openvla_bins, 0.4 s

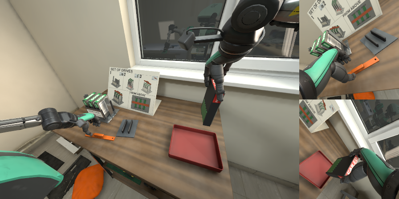R 213 -33 330, 26 84 48, 16 -52 84, 89, tips 15 0 126, 21 97 125, 3 111 125, -13 108 122, -28 101 104. L -303 163 548, 7 80 60, -21 60 -77, 45, tips 14 -17 125, 21 -77 125, 4 -77 126, -12 -78 122, -28 -80 110. Base. Head 22 28. Camera 513, -6 -80 -60

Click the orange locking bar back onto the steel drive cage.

128 128 128 128 128 128 196 128 128 128 128 128 128 128 128 128 128 128 128 128 128 128 130 147 142 130 129 129 88 129 123 128 128 132 128 128 134 128 128 132 128 128 132 128 128 128 128 128 128
